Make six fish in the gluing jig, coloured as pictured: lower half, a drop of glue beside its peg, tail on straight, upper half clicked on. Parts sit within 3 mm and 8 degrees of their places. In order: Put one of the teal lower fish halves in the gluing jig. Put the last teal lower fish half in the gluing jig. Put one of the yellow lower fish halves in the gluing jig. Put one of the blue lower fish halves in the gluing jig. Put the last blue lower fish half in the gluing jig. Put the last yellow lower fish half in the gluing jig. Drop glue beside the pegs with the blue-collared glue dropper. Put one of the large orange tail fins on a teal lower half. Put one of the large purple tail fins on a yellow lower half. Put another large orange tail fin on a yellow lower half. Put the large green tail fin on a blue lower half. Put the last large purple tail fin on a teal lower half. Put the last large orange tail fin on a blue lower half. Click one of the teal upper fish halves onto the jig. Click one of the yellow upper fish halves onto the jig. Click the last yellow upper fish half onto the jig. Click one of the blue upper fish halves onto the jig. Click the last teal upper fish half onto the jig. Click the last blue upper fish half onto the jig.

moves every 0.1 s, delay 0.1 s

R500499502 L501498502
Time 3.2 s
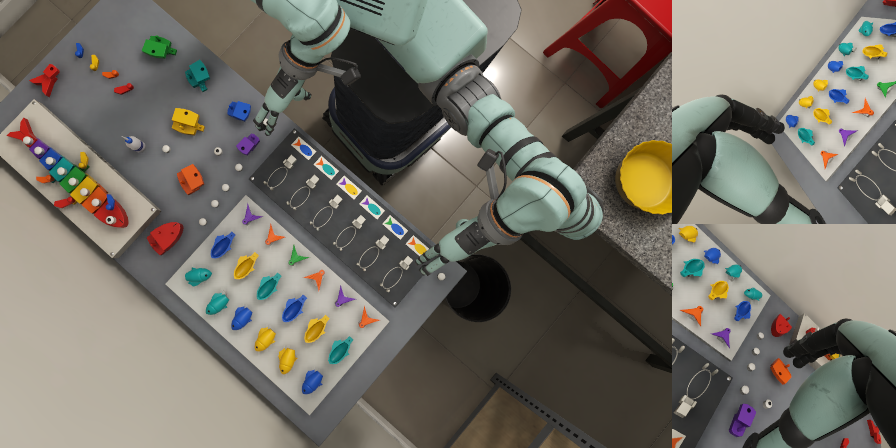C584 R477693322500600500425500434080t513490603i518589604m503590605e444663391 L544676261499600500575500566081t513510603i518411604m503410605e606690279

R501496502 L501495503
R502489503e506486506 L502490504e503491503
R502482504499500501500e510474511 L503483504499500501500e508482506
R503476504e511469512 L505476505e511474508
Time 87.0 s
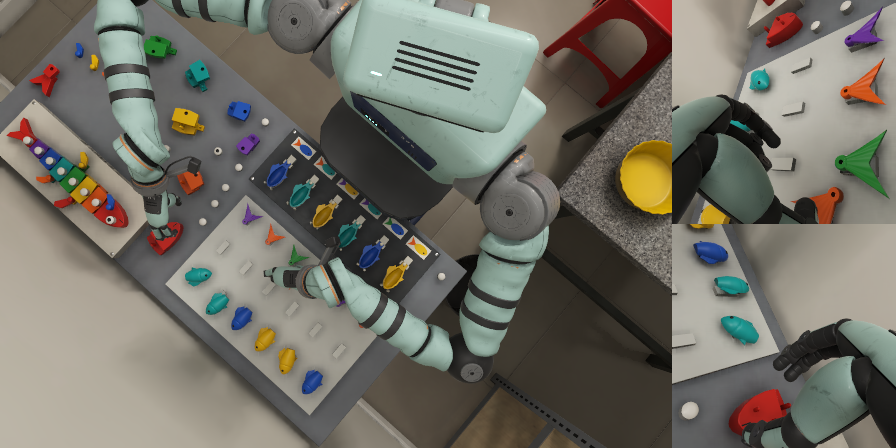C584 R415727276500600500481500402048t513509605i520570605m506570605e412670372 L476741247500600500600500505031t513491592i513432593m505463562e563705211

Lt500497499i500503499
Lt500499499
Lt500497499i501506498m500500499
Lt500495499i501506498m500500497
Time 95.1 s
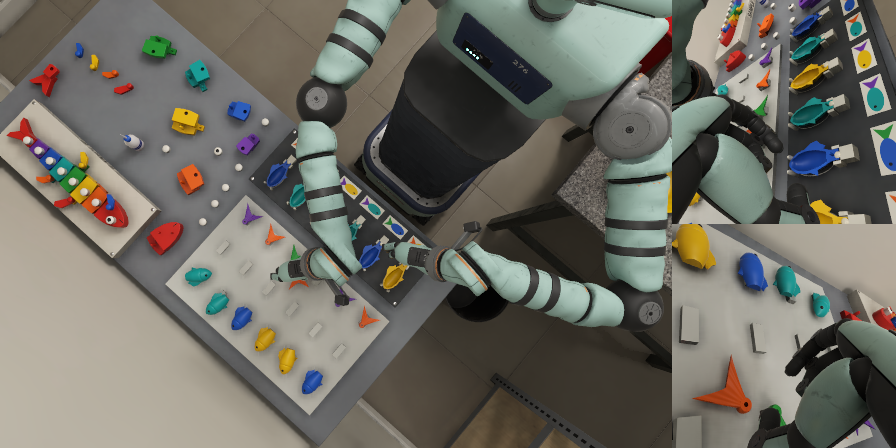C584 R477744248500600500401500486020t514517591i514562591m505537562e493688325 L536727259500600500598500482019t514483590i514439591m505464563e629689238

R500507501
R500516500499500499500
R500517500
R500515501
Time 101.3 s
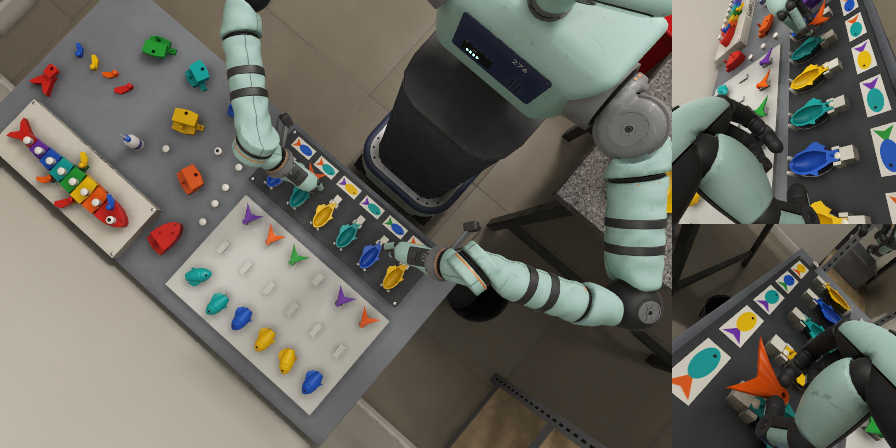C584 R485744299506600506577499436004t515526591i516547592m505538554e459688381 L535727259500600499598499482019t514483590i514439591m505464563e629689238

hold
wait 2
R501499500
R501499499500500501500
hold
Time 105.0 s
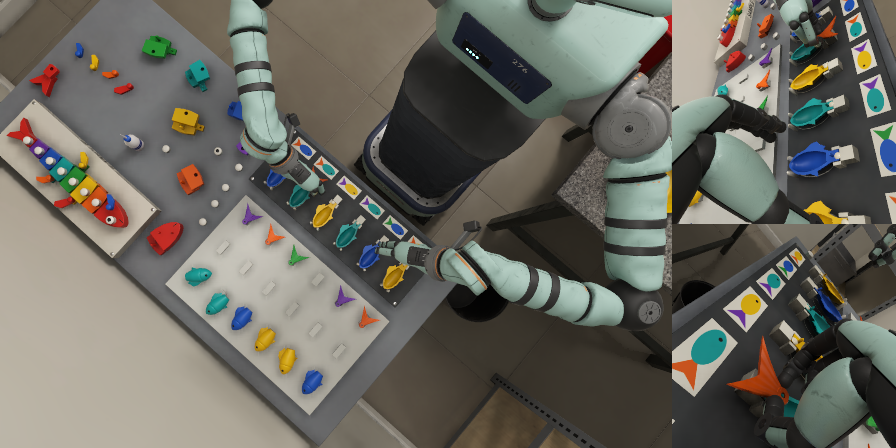C584 R485751298503600493574493433004t515526591i516547592m505538554e460694386 L535727259500600499598500482081t512510603i520412605m505411605e629689238

Rt500498500i500502500
R501497501t500497500i500503500
R501496501t500496500i500504500
R501492501t499492500i499511500m500499504
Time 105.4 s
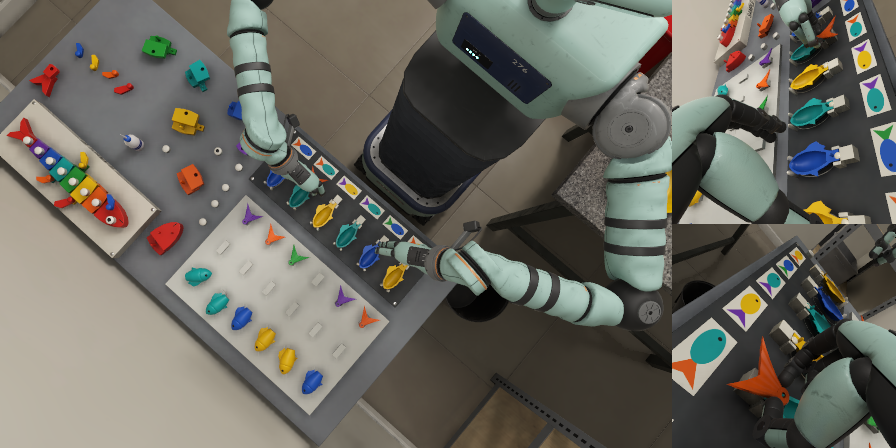C584 R485751298503600494574494433007t515524591i516549592m505538554e460694385 L535727259500600499598500482081t512510603i520412605m505411605e629689238

R501486501t498488501i498515500m500499506
R501480501t498487502i498516499m500499506
R500477501499500500500t498492501i498511499m500500504
R500478501t499497499m500500503
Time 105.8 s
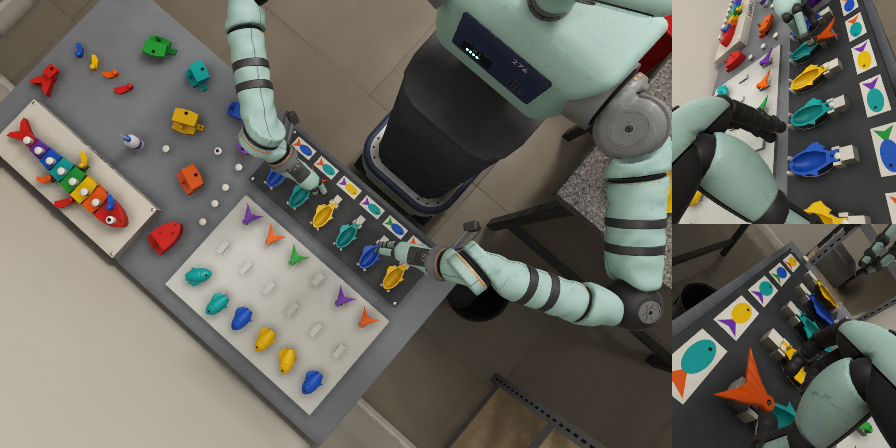C584 R485746298503600494574494433026t514512592i514565592m505536559e459691386 L535727259500600499598500482081t512510603i520412605m505411605e629689238

R501482501t499500499i499502500
R501489501t500500499
hold
hold
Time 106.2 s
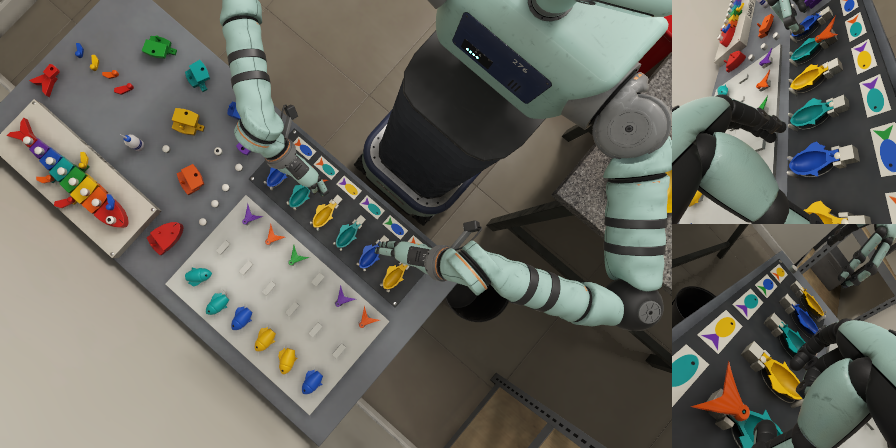C584 R485738298503600493574493433031t513509591i513570591m505536562e458687387 L535727259500600499598500482081t512510603i520412605m505411605e629689238

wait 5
Rt501498504i500502505m500500505
Rt501493509i502509511m499506521
Rt501487512i505515512m499527538
Rt500484508i505513507m500548535
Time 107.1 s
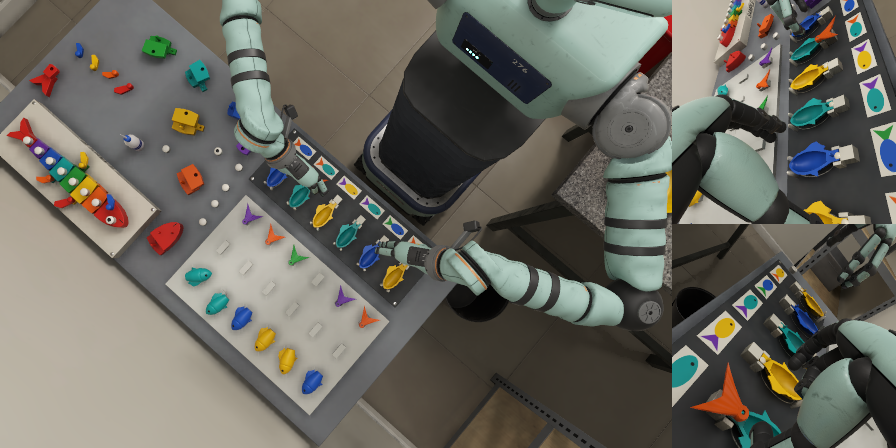C584 R485738298503600493574493433036t514506595i513574598m505536570e458687387 L535727259500600499598500482081t512510603i520412605m505411605e629689238

Rt501488503i503507502m501542521
Rt499495500i503502500m501528504
Rt499498500i503501500m501513500
Rm500506499
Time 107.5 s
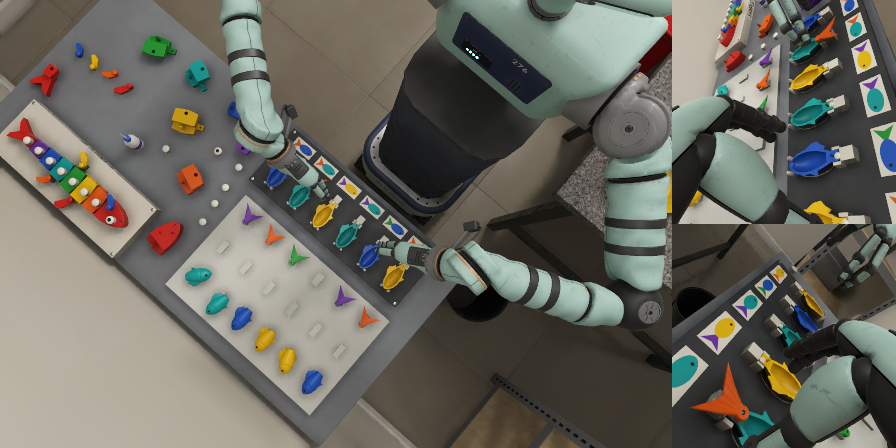C584 R485738298503600493574493433080t514491603i518589604m505583606e458687387 L535727259500600499598500482081t512510603i520412605m505411605e629689238

hold
hold
hold
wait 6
R493499496500508501500t500501500i500498500m500498500 L498500495500496500500t500495501i500502500m500502500
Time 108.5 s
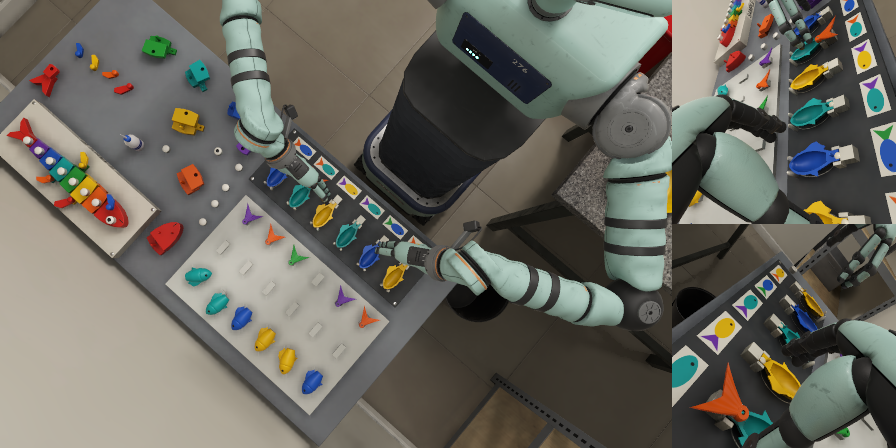C584 R485738298503600493574493433080t513490603i520589604m505589605e458687387 L535727259500600499598500482081t512510603i520412605m505411605e629689238

R485499492501518501500t500506501i500493501m500493500 L495502489500491500500t500488502i500507501m500507500
R479499489501526500500t500512501i500488501m500488500 L492505483500486500500t500484501i500512500m500512500
R474499487501531500500t500515501i500487500m500488500 L488507477499482500500t500486500m500512500
R472499486502532500500t500512500i500489500m500488500 L486508471499478501500t500495500i501505498m500512500
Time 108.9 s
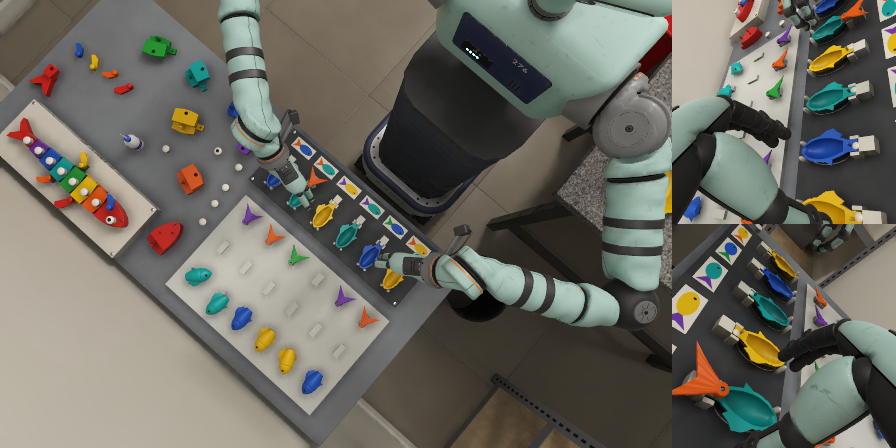C584 R478739294501600494550494414068t513499605i520579606m505580605e458685387 L532729253501600500600499498063t512497605i519423607m505420605e628690238

R472499485502533500500t500502500i499500500m500498500 L484509467500475501500t500496500m500505500
R473499485501533500500t500507500i500497500m500495500 L483509466499474501500i500505500m500505500
R473499485501533500500t499503500 L483509466499473500500t500494500i500502500m500500499
R472499486501534500500t500504500i500498500m500498500 L483510466499473500500t500499500i500502500m500502500
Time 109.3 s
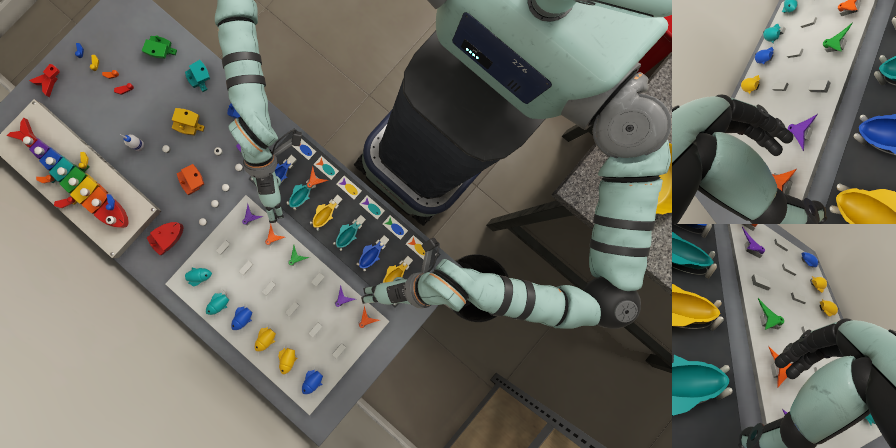C584 R465739287500600497503497400052t513508605i520572605m505572605e457683384 L525733238501600500594499535051t512491605i520428605m505428605e622692238

R472500486501534500500t500500499i500499500m500498500 L483510466499474501500t500498500i500502500
R472499486501533500500t500502500i500498500 L485510469499475501500t500502500
R474501486501532500500t500499500i500499500m500499500 L488510473498477500500m500501500
R481506490501526500500 L492511482498484500500
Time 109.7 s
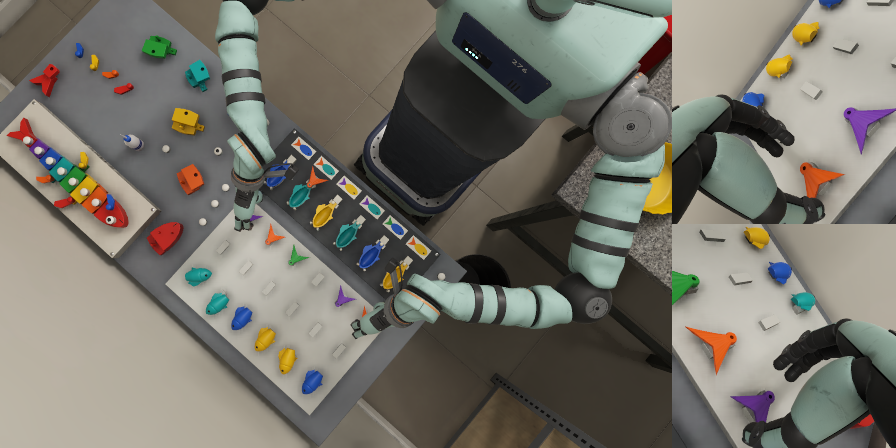C584 R453740280500600499454499411047t513510604i520570605m505570605e458683377 L518739224501600501573499568048t512490605i520430605m505429605e612695240

R488509494501518500500t500499500 L496512491499492501500
R495506498500509500500 L499507498499496501500
R500501500500503501500
L501498501500500500500
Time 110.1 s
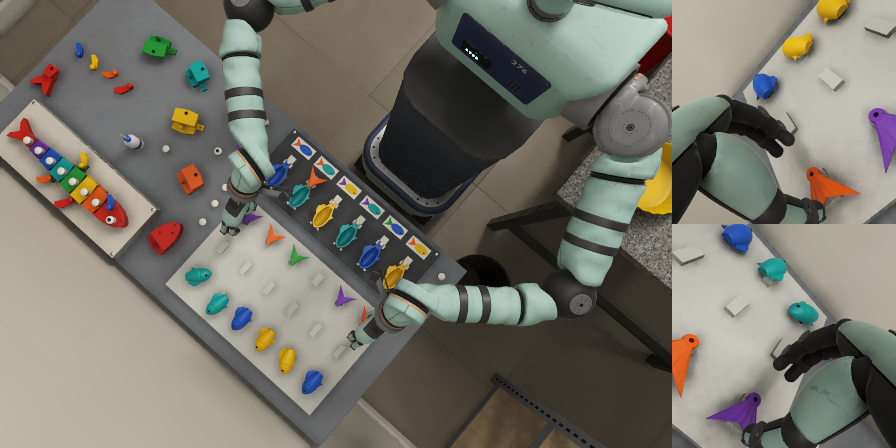C584 R448743278501600500435501424048t513509605i520570605m505570605e460686370 L516743220500600500564500576049t512491605i520430605m505430605e607698241

hold
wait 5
L501498500
hold
hold
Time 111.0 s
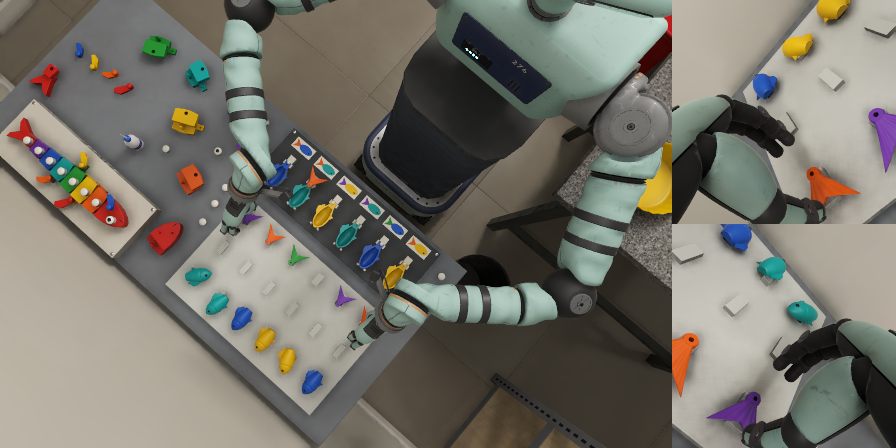C584 R448743278500600500435500424048t513509605i520570605m505570605e460686370 L516743219500600500565500576049t512491605i520430605m505430605e607698241

hold
R501506501t500505500i500495500m500495500e502503497 L501506501500501500500t500495500i500505500m500505500
R501514501e503506497 L501514502
R501514501t500505500i500495500m500495500e503507497 L501514502i500505500m500505500
R502511501t500504500i500495500m500495500 L501510501t500496500i500505500m500505500
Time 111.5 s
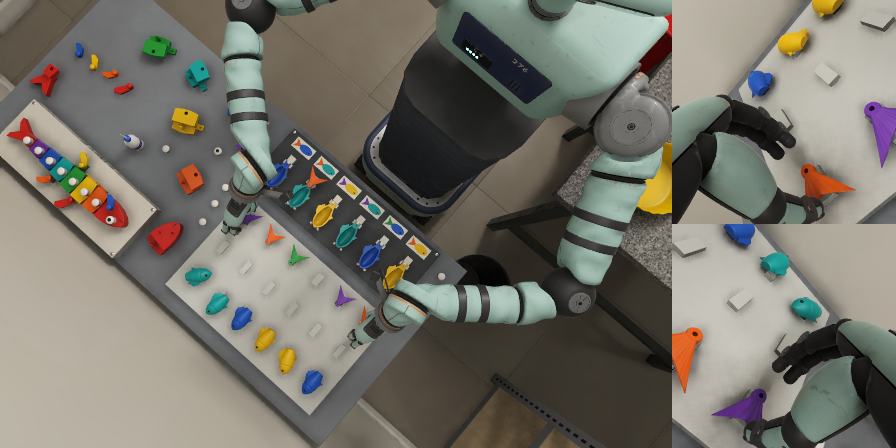C584 R448746278500600500435500424042t513512605i520566605m505566605e461687369 L516746220501600500565500576042t512488605i520433605m505433605e607699242

R501506501t500504500i500495500m500495500 L501506500t500496500i500505500m500505500
R501503501t500504500i500494500m500495500 L501503501t500496500i500505500m500505500
Rt500504500i500494500m500495500 L501500501t500496500i500505500m500505500
Rt500504500i500494500m500495500 Lt500496500i500505500m500505500
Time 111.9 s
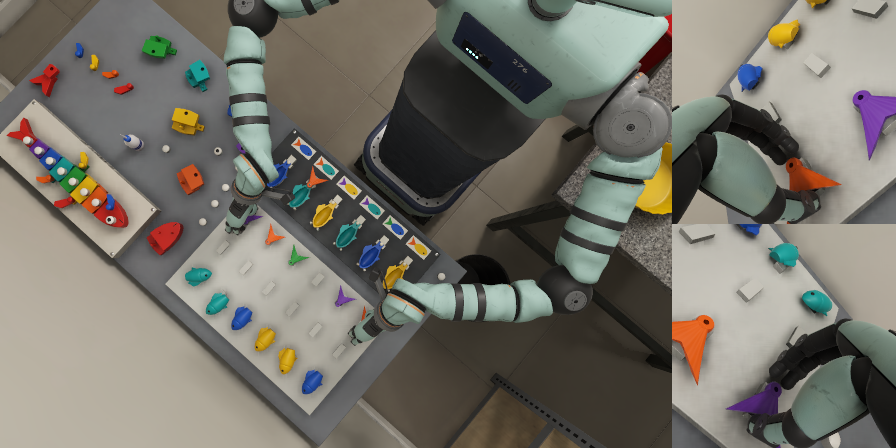C584 R448750278500600500435500424031t513517605i520560606m505560605e461689369 L516750220501600500565500576032t513484605i520439605m505439605e607701243

Rt500499500i500494500m500495500 Lt500501500i500505500m500505500
Ri500494500m500495500 Lt500501500i500505500m500505500
Ri500499500m500495500 Li500505500m500505500
Li500505500m500505500
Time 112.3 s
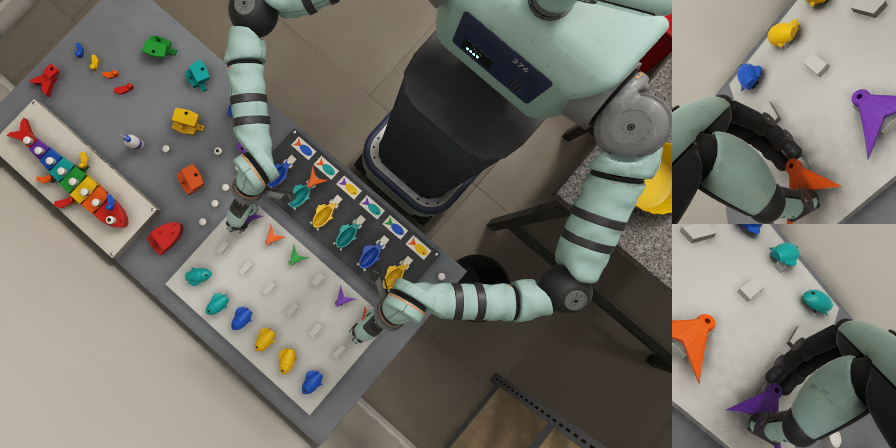C584 R448750278500600500435500424025t513517605i520554606m505555606e462689369 L516750220500600500565500576026t513483605i520445605m505445605e607701243

Rt500506499i500497499m500499499 Lt500495499i500501499m500501499
Rt500510498i499495498m500498498 Lt501490498i499501499m500502498
hold
R501497501i499495499m500496499 L501498501t501491499i499504499m500504499
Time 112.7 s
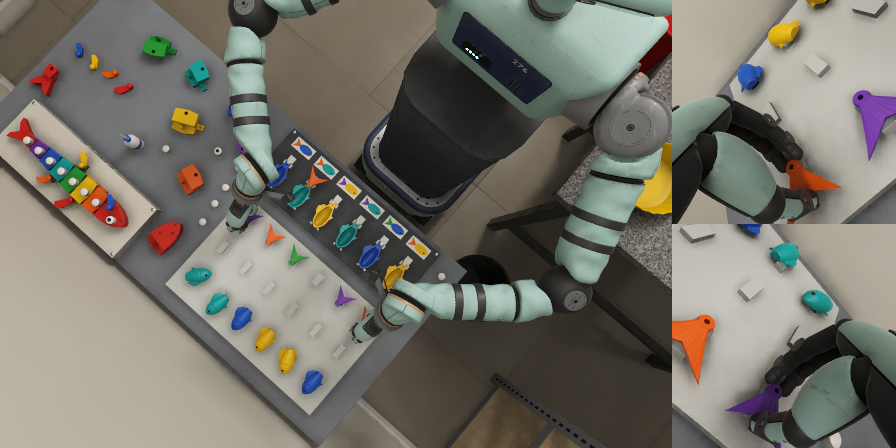C584 R448750278500600500435500424022t513518604i520553605m505554605e461689369 L516750220500600500565500576023t513482604i520447605m505447605e607701243

R501490501t501508499i500494499m500495499 L501492501i500505499
R502482501t501509499 L501485501t500491499i499506499m500505499
R509474502t501511498i499494498m500495498 L503477503t500490498m500505498
R519472504t501512498i499494499m500494498 L506472508
